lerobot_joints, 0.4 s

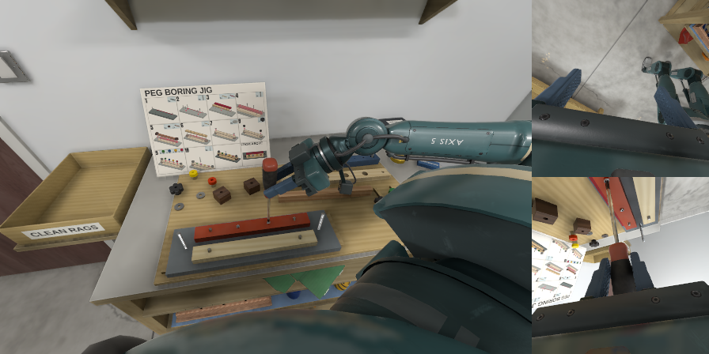R joints 80 103 -88 139 -72 35 -30, 351 -245 185, 48 62 -62, -80 60 -2, 30. L joints 47 114 -32 107 111 -102 4, 271 514 289, 0 0 -100, 0 -100 0, 110. Torso joints 424. Base. Head -36 42. Camera 97 -49 499, 60 -44 -67, -59 -81 0
{"right_j1.pos": 80.1, "right_j2.pos": 103.3, "right_j3.pos": -87.7, "right_j4.pos": 139.4, "right_j5.pos": -71.8, "right_j6.pos": 34.9, "right_j7.pos": -29.9, "right_grip.pos": 28, "left_j1.pos": 47.0, "left_j2.pos": 113.5, "left_j3.pos": -31.6, "left_j4.pos": 107.4, "left_j5.pos": 110.8, "left_j6.pos": -101.6, "left_j7.pos": 4.4, "left_grip.pos": 100, "t1.pos": 424.2, "forward.pos": 0.0, "left.pos": 0.0, "turn_left.pos": 0.0, "pan.pos": -35.9, "tilt.pos": 41.9}

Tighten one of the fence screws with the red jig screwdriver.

{"right_j1.pos": 83.2, "right_j2.pos": 93.5, "right_j3.pos": -87.8, "right_j4.pos": 123.7, "right_j5.pos": -47.0, "right_j6.pos": 55.4, "right_j7.pos": -65.2, "right_grip.pos": 0, "left_j1.pos": 47.1, "left_j2.pos": 113.6, "left_j3.pos": -31.7, "left_j4.pos": 107.4, "left_j5.pos": 110.8, "left_j6.pos": -101.5, "left_j7.pos": 4.3, "left_grip.pos": 100, "t1.pos": 424.3, "forward.pos": -0.2, "left.pos": -0.1, "turn_left.pos": 0.0, "pan.pos": -35.8, "tilt.pos": 41.9}
